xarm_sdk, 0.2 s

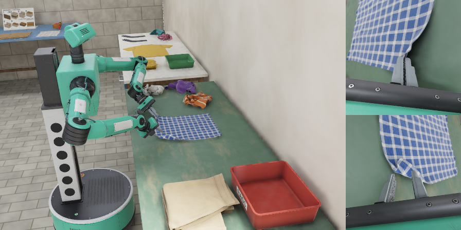R 455 -305 57, 58 48 -66, 76 -1 65, 31. L 480 -45 33, 58 -51 -64, -74 1 -67, 2. Base. Camera 289 -1908 968, 14 88 -45, 98 -17 -3
right.set_servo_cartesian([455.0, -305.0, 56.9, 135.2, -21.9, 109.4])
right.set_gripper_position(236)
left.set_servo_cartesian([479.8, -45.5, 33.5, -133.7, -21.7, -111.7])
left.set_gripper_position(17)
base.move(0.0, 0.0, 0.0)

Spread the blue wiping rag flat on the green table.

right.set_servo_cartesian([456.6, -309.1, 58.8, 139.3, -22.5, 105.8])
left.set_servo_cartesian([480.3, -45.4, 33.2, -133.6, -21.7, -111.8])
left.set_gripper_position(9)
base.move(0.0, 0.1, 0.0)
